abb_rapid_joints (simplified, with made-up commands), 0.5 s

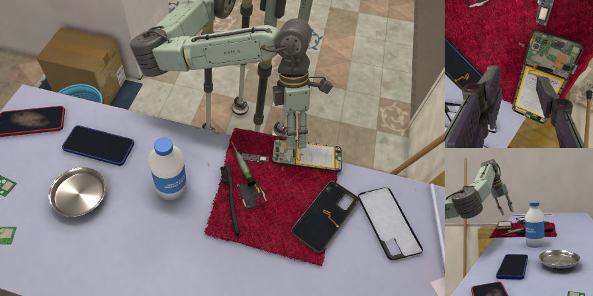R joints -11 98 -67 103 86 -99 159, 486 483 108, 17 30 -94, -68 -65 -33, 40. Torso joints 547. Camera 1045 717 886, -44 -36 -82, -64 76 1
MoveAbsJ [-10.6,97.5,-66.8,103.3,86.1,-98.8,158.7], v10, fine, tool0;
g_MoveTo 40.2;
Set_torso [546.5];

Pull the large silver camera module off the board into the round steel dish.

MoveAbsJ [-12.4,100.7,-70.3,97.6,92.3,-99.5,170.2], v50, fine, tool0;
